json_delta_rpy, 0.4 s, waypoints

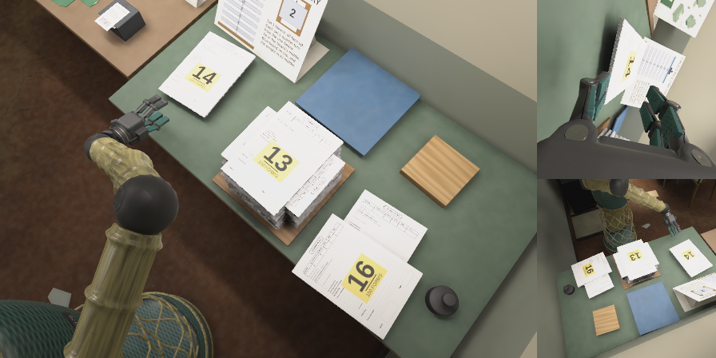R 757 340 113, 93 9 -36, 36 4 93, 60. Base. Camera 568 -405 1160, 22 28 -93, 67 -74 -7

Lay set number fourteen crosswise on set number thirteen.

{"arm": {"position": {"x": 14.2, "y": 31.6, "z": -17.0}, "rotation": {"roll": 0.2, "pitch": -0.8, "yaw": 0.8}}, "base": {"forward": 0.1, "left": 0.0, "turn_left": 0.0}}
